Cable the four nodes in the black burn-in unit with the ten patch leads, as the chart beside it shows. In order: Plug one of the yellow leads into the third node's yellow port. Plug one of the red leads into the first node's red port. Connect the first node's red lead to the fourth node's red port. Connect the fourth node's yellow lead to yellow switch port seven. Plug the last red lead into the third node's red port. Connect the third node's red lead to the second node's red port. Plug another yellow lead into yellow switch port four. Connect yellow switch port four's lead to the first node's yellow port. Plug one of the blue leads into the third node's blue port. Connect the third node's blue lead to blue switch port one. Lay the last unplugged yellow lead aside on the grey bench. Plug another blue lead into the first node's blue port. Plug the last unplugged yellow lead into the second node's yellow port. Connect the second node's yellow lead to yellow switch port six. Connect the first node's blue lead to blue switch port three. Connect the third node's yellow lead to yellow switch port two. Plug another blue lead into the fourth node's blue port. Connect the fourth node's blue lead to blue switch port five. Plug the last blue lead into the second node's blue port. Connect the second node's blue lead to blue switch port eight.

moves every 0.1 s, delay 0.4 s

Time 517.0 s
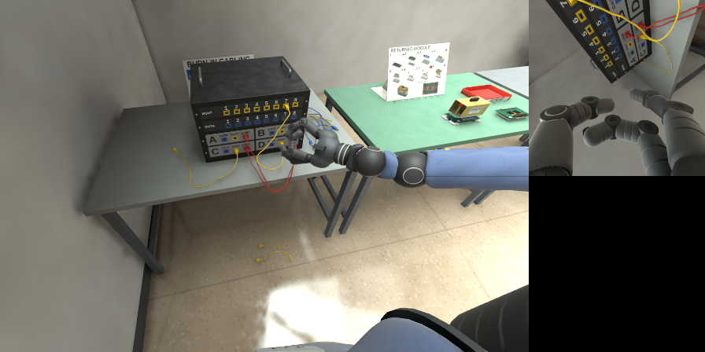C546 R516613396421517560472577442000t500485662i515530678m485475619e679559309 E486546

R499529499e500526500
R499525498e500524499
R499520498e501521498
R499518498e502520497
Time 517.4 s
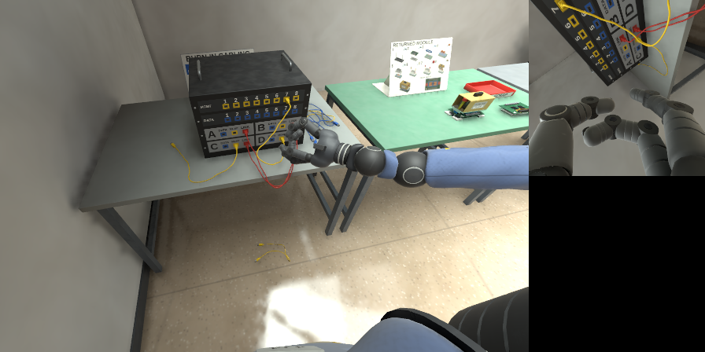C546 R516613396421517560472577442000t500485662i515530678m485475619e679557309 E486546

R499519499e502522497
R500522499e501524497
R500519499e501520498
R499518499e501519498
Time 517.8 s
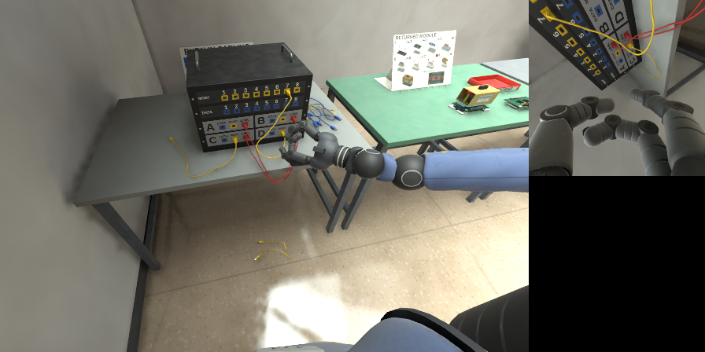C546 R515615396421516560472577442000t500485662i515530678m485475619e678558310 E486546

R498518499e501521498
R499517499e502520497
R500511499e503518495
hold
